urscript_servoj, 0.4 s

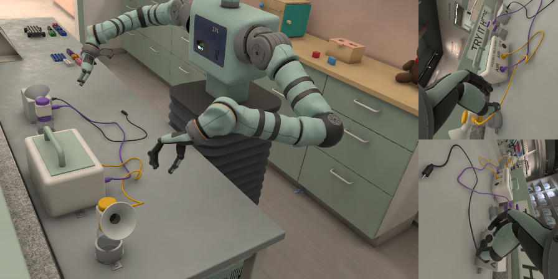R joints 6 74 -15 118 88 -50 -29, 420 -331 105, 37 -16 -92, 43 90 1, 15, tips 14 20 91, 14 59 92, 6 37 62. L joints 2 67 1 120 86 -60 -8, 433 344 152, 33 8 -94, -67 72 -17, 26, tips 12 -20 105, 18 -59 105, 4 -59 105. Torso joints 316. Base. Camera 837 1027 708, -53 -68 -51, -82 56 11
servoj([0.1051, 1.2948, -0.2638, 2.0575, 1.5339, -0.8789, -0.5016]) # right
rq_move(208) # right
set_thumb([0.014, 0.020, 0.091]) # right
set_index([0.014, 0.059, 0.092]) # right
set_middle([0.006, 0.037, 0.062]) # right
servoj([0.0286, 1.1620, 0.0109, 2.0917, 1.4982, -1.0419, -0.1362]) # left
rq_move(172) # left
set_thumb([0.012, -0.020, 0.105]) # left
set_index([0.018, -0.059, 0.105]) # left
set_middle([0.004, -0.059, 0.105]) # left
set_torso([0.316])
set_base([0.000, 0.000, 0.0000])

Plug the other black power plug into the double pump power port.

servoj([0.0919, 1.2071, -0.2786, 2.2539, 1.1095, -1.0844, 0.1798]) # right
set_thumb([0.014, 0.020, 0.090]) # right
set_index([0.014, 0.059, 0.091]) # right
servoj([0.0270, 1.1630, 0.0127, 2.0937, 1.4982, -1.0418, -0.1352]) # left
set_base([0.000, 0.000, -0.0001])
